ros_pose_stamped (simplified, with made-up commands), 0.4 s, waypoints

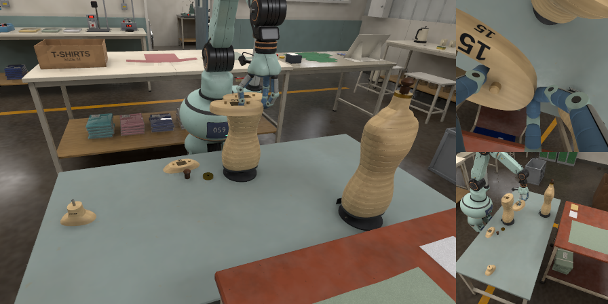R 449 -1 355, 2 3 -100, 11 99 3, 39, tips 0 -63 146, 6 6 144, -8 7 144. Base. Camera 1167 -352 635, -82 28 -49, 31 95 3
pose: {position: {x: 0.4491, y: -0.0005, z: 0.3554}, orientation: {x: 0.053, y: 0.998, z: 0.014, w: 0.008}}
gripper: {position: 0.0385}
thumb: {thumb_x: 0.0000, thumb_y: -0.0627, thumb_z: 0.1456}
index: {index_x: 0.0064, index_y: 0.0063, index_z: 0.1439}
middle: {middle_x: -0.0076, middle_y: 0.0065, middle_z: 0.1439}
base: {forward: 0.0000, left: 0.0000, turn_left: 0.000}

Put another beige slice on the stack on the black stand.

pose: {position: {x: 0.4211, y: -0.0053, z: 0.3784}, orientation: {x: -0.025, y: 1.000, z: 0.014, w: 0.001}}
gripper: {position: 0.0240}
thumb: {thumb_x: 0.0000, thumb_y: -0.0317, thumb_z: 0.1433}
index: {index_x: -0.0006, index_y: -0.0127, index_z: 0.1339}
middle: {middle_x: -0.0022, middle_y: -0.0121, middle_z: 0.1357}
base: {forward: 0.0000, left: -0.0002, turn_left: 0.000}
